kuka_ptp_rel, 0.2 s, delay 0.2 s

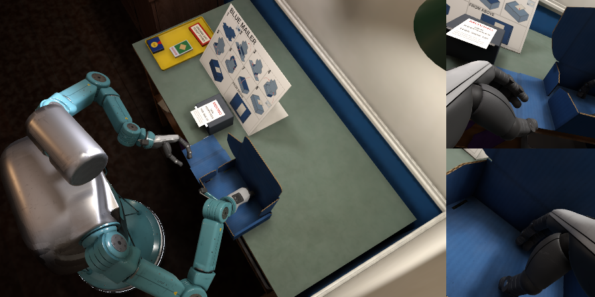R joints 45 46 -36 119 36 -79 47, 540 -225 18, 2 11 -99, 100 3 3, 57, tips 14 10 124, 21 82 126, 4 82 125. L joints 54 40 -75 138 1 -66 138, 437 -4 64, 19 -86 -48, -94 -30 17, 30, tips 15 -24 124, 21 -69 126, 4 -69 125. Torso joints 203. Base. Camera 299 -521 1407, 20 33 -92, 87 -49 1

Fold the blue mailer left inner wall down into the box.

R: PTP_REL {A1 0.03, A2 -0.01, A3 0.01, A4 -0.05, A5 0.04, A6 0.01, A7 -0.03}
R: GRIP(54.7)
R: SET_thumb({thumb_x 1.3, thumb_y 1.7, thumb_z 0.1})
L: PTP_REL {A1 -12.38, A2 0.37, A3 5.82, A4 -5.86, A5 -9.55, A6 10.64, A7 4.00}
